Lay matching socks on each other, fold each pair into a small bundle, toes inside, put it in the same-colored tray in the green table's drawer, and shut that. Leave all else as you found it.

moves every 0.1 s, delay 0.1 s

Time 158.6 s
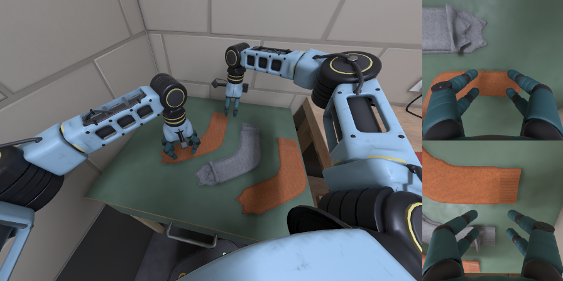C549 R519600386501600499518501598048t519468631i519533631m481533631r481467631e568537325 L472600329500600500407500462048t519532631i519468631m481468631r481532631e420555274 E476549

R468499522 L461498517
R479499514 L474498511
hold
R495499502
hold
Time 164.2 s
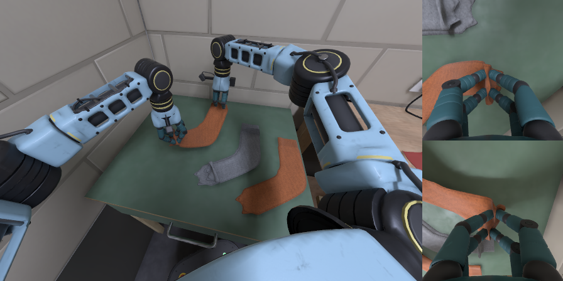C549 R508594389500600501520500598000t519496632i519511631m481501630r481485630e555537327 L465594337500600500406500465000t518500630i519484630m481484630r481500630e421551274 E476549

R500488499500500499500
hold
hold
hold
hold
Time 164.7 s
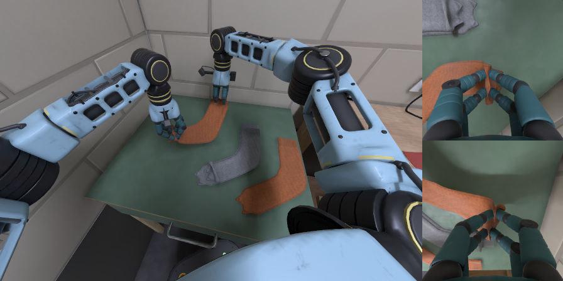C549 R508590389500600500520499598000t519496632i519511631m481501630r481485630e554535326 L465590337500600500406500465000t518500630i519484630m481484630r481500630e421549275 E476549

hold
hold
R500500497
hold
hold
R500499498
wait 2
B500500497
B499502488
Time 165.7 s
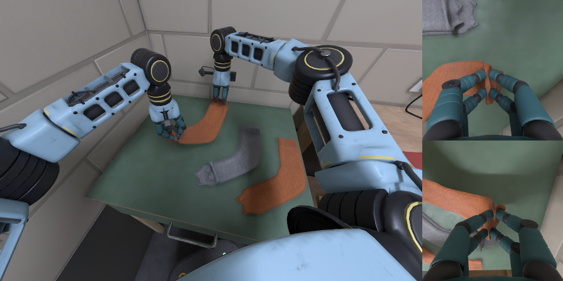C549 R508590388500600500520499598000t519496632i519511631m481501630r481485630e554535326 L465590337500600500406500465000t518500630i519484630m481484630r481500630e421549275 E476549

B497504475
B495506461
B494507449
B493508439
B492509431
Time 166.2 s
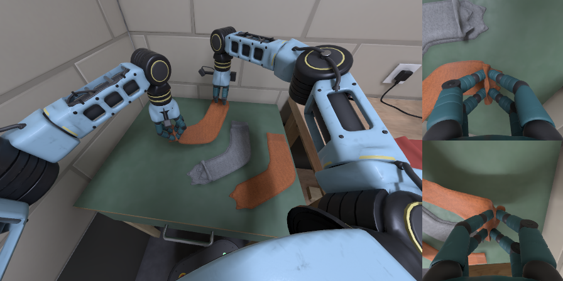C549 R509590388500600500520499598000t519496632i519511631m481501630r481485630e555535326 L465590337500600500406500465000t519500630i519484630m481484630r481500630e421549275 E476549

B491511425
B491512421
B491511421
L499499498 B492511423
B492510428
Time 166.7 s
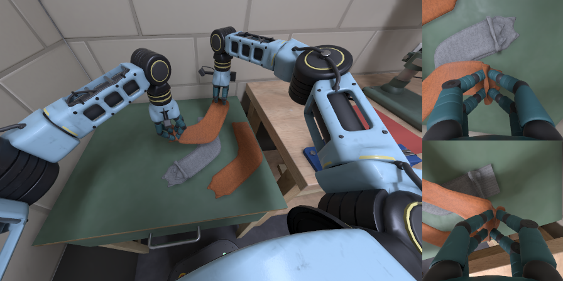C549 R508590388500600501520499598000t519496632i519511631m481501630r481485630e554535326 L465590337500600500406500465000t519500630i519484630m481485630r481500630e421549275 E476549

B493509434
B493508443
Lt500475481 B494507454
B496505467
B498503480
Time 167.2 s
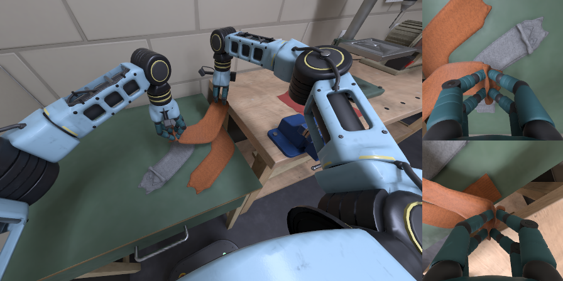C549 R508590388500600500520500598000t519496632i519511631m481501630r481485630e554535326 L464590337500600500406500465000t519500630i519484630m481485630r481500630e421549275 E476549

hold
hold
hold
hold
hold
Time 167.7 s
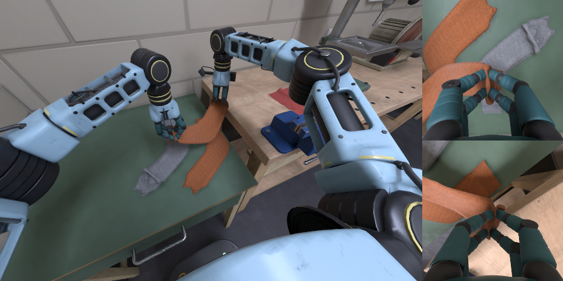C549 R508590388500600500520500598000t519496632i519511631m481501630r481485630e554535326 L465590337500600500406500465000t519500630i519484630m481485630r481500630e421549275 E476549

hold
R498501496500495500500 L508501493500495500500
R496503494500490500500 L518503486500490500500
R495505491500484500500 L531505477500483500500
R494506490500479500500 L540507471500478500500
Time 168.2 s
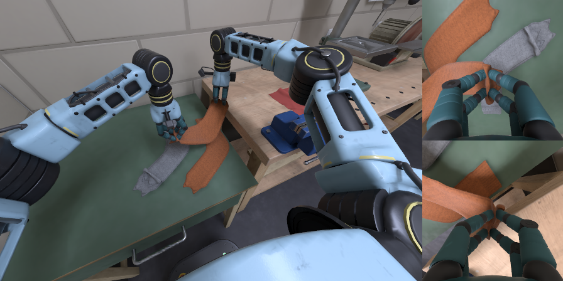C549 R508590388500600500516500599000t519496632i519511631m481501630r481485630e555536326 L467590335500600500408500461000t519500630i519484630m481485630r481500630e422549275 E476549

R493507488500476500500 L546508467500475500500
R492508488500474500500 L548509465500474500500
R491510488500474500500 L548509465500474500500
R490511488500473500500 L548509465500473499500e519506505
R490512489500473500500 L543509468500473499500e518506504
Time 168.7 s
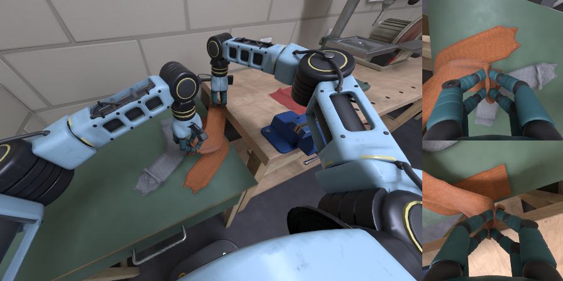C549 R505594384500600501486500599000t519496632i519511631m481501630r481485630e557537327 L483593324499600501424500435000t519500630i519484630m481485630r481500630e426553276 E476549

R489514490500474501500 L536511471500474499500e517505504
R486520492499481501500 L523519477499481499500
R484525494 L510528482499488499500
R481529496500495500500 L498534489
R481531498 L489535494
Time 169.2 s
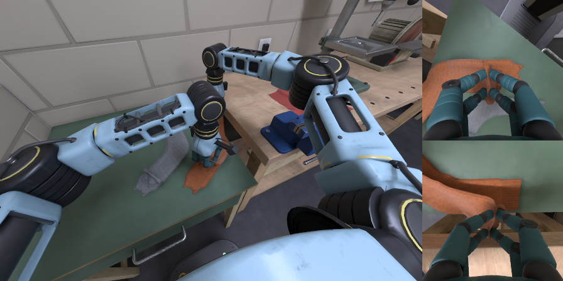C549 R501600381500600500458500591000t519496632i519511631m481501630r481485630e555540327 L496600315500600500447500415000t518500630i519484630m481485630r481500629e430556277 E476549

R481530498e479512502 L485532497
R483528499 L484529498
R486524499 L485525499
R488519499 L488520499
R492513499 L492513499
